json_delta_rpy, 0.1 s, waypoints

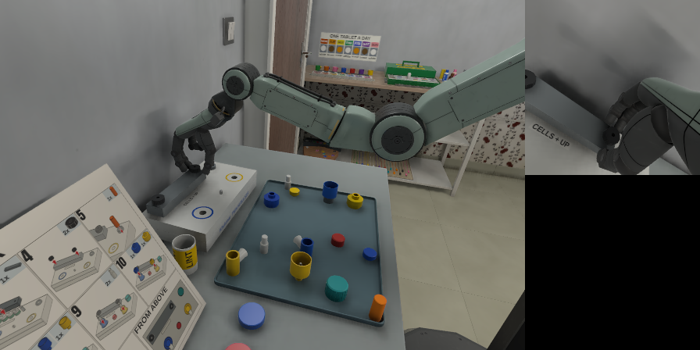R 838 -130 903, -1 -1 -100, 97 -23 0, 40, tips 19 27 148, 30 88 150, 8 85 150, -13 48 79. Base. Camera 581 572 1291, 10 -87 -49, -99 -13 4

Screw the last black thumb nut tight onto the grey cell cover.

{"arm": {"position": {"x": -0.1, "y": -0.6, "z": -0.4}, "rotation": {"roll": 0.4, "pitch": -0.5, "yaw": 7.7}, "thumb": {"thumb_x": 0.0, "thumb_y": -0.6, "thumb_z": -0.1}, "index": {"index_x": 0.0, "index_y": -1.5, "index_z": 0.0}, "middle": {"middle_x": 0.0, "middle_y": -0.1, "middle_z": 0.1}, "ring": {"ring_x": 0.0, "ring_y": 0.1, "ring_z": -1.7}}, "base": {"forward": -0.2, "left": 0.0, "turn_left": 0.0}}
